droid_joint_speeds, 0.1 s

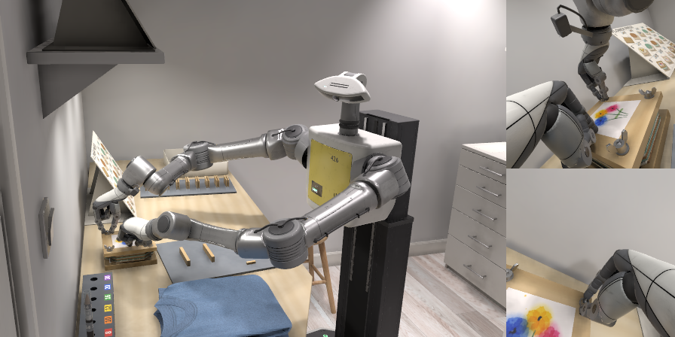R joints 60 53 -58 91 40 -79 76, 778 -316 76, 3 -2 -100, 91 -41 4, 3, tips 16 35 135, 19 59 136, 7 48 67, -11 46 60. L joints 71 22 -75 78 48 -18 41, 732 -188 68, 13 -49 -86, -57 67 -47, 0, tips 22 -47 87, 18 -54 135, 7 -47 81, -11 -44 71. Torso joints 624. Base. Camera 1098 1233 772, -47 -83 -30, -88 48 2

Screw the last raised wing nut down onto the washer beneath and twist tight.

[0.00, 0.00, 0.00, 0.00, 0.00, 0.00, 0.00, 0.99, 0.000, 0.000, 0.000, 0.000, 0.000, 0.000, 0.000, 0.000, 0.000, 0.000, 0.000, 0.000, 0.00, 0.00, 0.00, 0.00, 0.00, 0.00, 0.00, 1.00, 0.000, 0.000, 0.000, 0.000, -0.010, 0.000, 0.000, 0.000, 0.000, 0.000, 0.000, 0.000, 0.000, 0.000, 0.000, 0.00]
